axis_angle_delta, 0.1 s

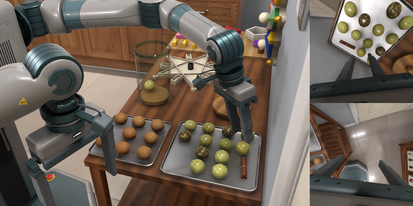R 605 -221 166, 0 0 -100, -27 -96 0, 128. L 827 177 74, 25 4 -97, -72 67 -16, 47. Base. Camera 925 -511 636, -39 73 -56, 90 44 -5

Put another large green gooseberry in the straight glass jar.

right position: 0.0 0.0 0.0
left position: 0.3 0.0 -1.2
base: 0.0 0.0 0.0
